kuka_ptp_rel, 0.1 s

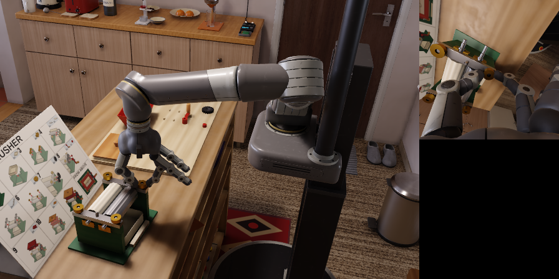R joints -100 58 -83 106 34 91 131, 428 364 144, 0 0 -100, -93 -37 0, 19, tips 0 -23 176, 30 126 155, 0 19 178, -30 126 156. Torso joints 798. Base. Camera 37 1229 877, 19 -82 -53, -97 -25 4

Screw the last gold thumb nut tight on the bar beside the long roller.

GRIP(4.3)
SET_thumb({thumb_x 0.0, thumb_y -9.5, thumb_z 3.5})
SET_middle({middle_x 0.0, middle_y 13.0, middle_z 6.5})
